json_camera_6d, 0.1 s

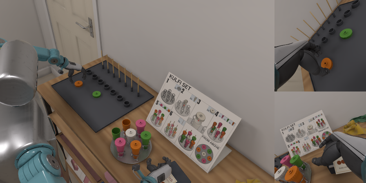R 83 282 1089, -14 -27 95, 99 -10 12, 29, tips 15 16 124, 15 77 125, 6 44 74. L -364 -75 1618, 0 74 67, -86 35 -39, 60, tips 15 -9 124, 21 -84 125, 4 -84 125. Base. Camera 1083, 1 -74 -67
{"right": {"position": [0.083, 0.282, 1.089], "rotation": [-0.061, -0.959, -0.278, 0.988, -0.098, 0.122], "gripper": 0.029, "thumb": [0.015, 0.016, 0.124], "index": [0.015, 0.077, 0.125], "middle": [0.006, 0.044, 0.074]}, "left": {"position": [-0.364, -0.075, 1.618], "rotation": [0.518, 0.571, -0.636, -0.855, 0.345, -0.387], "gripper": 0.060, "thumb": [0.015, -0.009, 0.124], "index": [0.021, -0.084, 0.125], "middle": [0.004, -0.084, 0.125]}, "base": [0.000, 0.000, 0.000]}

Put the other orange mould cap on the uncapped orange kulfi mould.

{"right": {"position": [0.082, 0.282, 1.089], "rotation": [-0.060, -0.958, -0.279, 0.988, -0.098, 0.123], "gripper": 0.029, "thumb": [0.015, 0.016, 0.124], "index": [0.015, 0.078, 0.125], "middle": [0.006, 0.044, 0.074]}, "left": {"position": [-0.366, -0.076, 1.620], "rotation": [0.519, 0.573, -0.634, -0.855, 0.345, -0.388], "gripper": 0.060, "thumb": [0.015, -0.009, 0.124], "index": [0.021, -0.084, 0.125], "middle": [0.004, -0.084, 0.125]}, "base": [0.000, 0.000, 0.000]}
